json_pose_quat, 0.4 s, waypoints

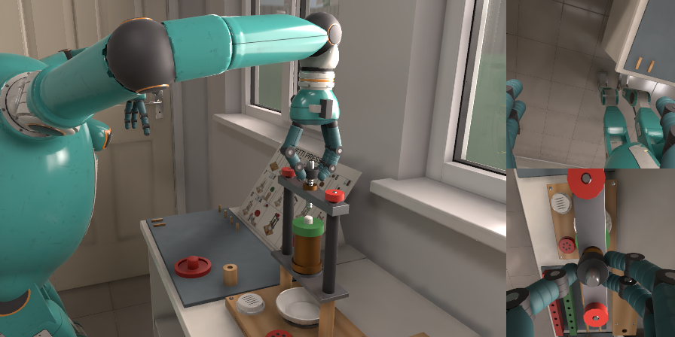R 395 -554 319, -2 0 -100, 98 -21 -2, 21, tips 0 -19 145, 12 21 146, -12 17 146. L 358 234 287, 0 0 -100, 0 -100 0, 126, tips 0 75 145, 12 -74 147, -12 -74 147. Base. Camera -101 -1084 521, 55 79 -27, 82 -57 1
{"right": {"position": [0.395, -0.554, 0.319], "rotation": [0.007, -0.778, -0.628, 0.005], "gripper": 0.021, "thumb": [0.000, -0.019, 0.145], "index": [0.012, 0.021, 0.146], "middle": [-0.012, 0.017, 0.146]}, "left": {"position": [0.358, 0.234, 0.287], "rotation": [0.002, 1.000, 0.001, 0.000], "gripper": 0.126, "thumb": [0.000, 0.075, 0.145], "index": [0.012, -0.074, 0.147], "middle": [-0.012, -0.074, 0.147]}, "base": [0.000, 0.000, 0.000]}

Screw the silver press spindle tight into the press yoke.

{"right": {"position": [0.396, -0.552, 0.318], "rotation": [0.003, -0.960, -0.279, 0.006], "gripper": 0.006, "thumb": [0.000, -0.003, 0.138], "index": [0.012, 0.008, 0.142], "middle": [-0.012, 0.004, 0.141]}, "base": [0.000, 0.000, 0.001]}
